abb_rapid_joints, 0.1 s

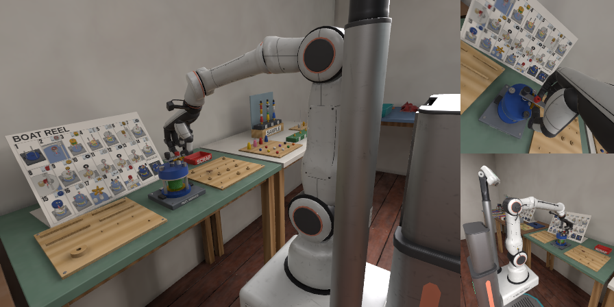R joints 1 -8 109 -12 48 -13, 594 10 149, 0 0 -100, 100 -2 0, 13, tips 24 44 154, 24 95 158, 9 62 105, -14 57 94, -31 56 85. Torso joints 365. Base. Camera -161 533 426, 66 -69 -30, -74 -67 -8
MoveAbsJ [1.3,-8.3,109.4,-12.5,48.3,-13.2], vmax, fine, tool0;
g_MoveTo 13.2;
Set_thumb [24.3,43.6,154.3];
Set_index [23.9,94.6,157.7];
Set_middle [9.2,61.6,105.0];
Set_ring [-14.0,57.3,93.9];
Set_little [-30.6,55.6,84.5];
Set_torso [364.7];
Set_base [0.0,0.0,0.0];

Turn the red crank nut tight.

MoveAbsJ [3.1,-7.6,108.8,-11.0,48.5,-15.4], vmax, fine, tool0;
g_MoveTo 9.9;
Set_thumb [24.5,43.9,154.5];
Set_index [24.9,87.2,155.8];
Set_middle [9.2,61.6,105.1];
Set_ring [-14.0,57.5,93.4];
Set_little [-30.0,55.6,84.3];
Set_base [0.0,-0.3,0.0];
